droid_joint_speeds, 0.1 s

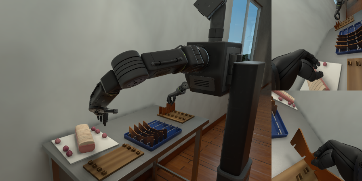R joints 8 61 -27 96 66 -35 -11, 490 -345 128, 9 4 -100, 90 42 10, 0, tips 13 32 104, 18 45 106, 3 44 104, -11 41 102, -24 39 92. L joints 61 88 -97 101 153 -23 -90, 433 371 194, 18 -18 -97, -69 68 -26, 16, tips 13 -25 105, 18 -54 105, 4 -54 105, -11 -54 102, -24 -55 92. Torso joints 922. Base. Camera -287 906 572, 67 -71 -23, -73 -69 2

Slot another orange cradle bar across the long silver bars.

[0.11, -0.09, -0.21, 0.17, 0.24, -0.14, -0.60, 1.00, 0.000, 0.000, 0.000, 0.000, 0.000, 0.000, 0.000, 0.000, 0.000, 0.000, 0.000, 0.000, 0.000, 0.000, 0.000, 0.00, 0.00, 0.00, 0.00, 0.00, 0.00, 0.00, 0.80, 0.000, 0.000, 0.000, 0.000, 0.000, 0.000, 0.000, 0.000, 0.000, 0.000, 0.000, 0.000, 0.000, 0.000, 0.000, 0.000, 0.000, 0.000, 0.00]
